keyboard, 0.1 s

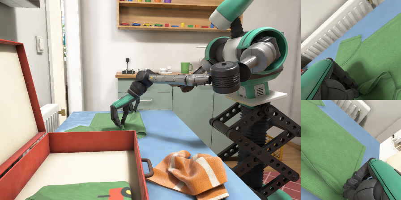R -96 278 1301, 1 100 0, -99 1 -13, 0, tips 16 38 125, 22 52 126, 6 50 126, -12 47 122, -28 49 109. L -128 270 978, 0 100 0, 99 0 13, 0, tips 16 -39 126, 22 -52 126, 4 -48 126, -12 -47 122, -27 -49 109. Base. Camera 304, 0 17 99, 100 -1 0

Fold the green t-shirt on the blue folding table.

-
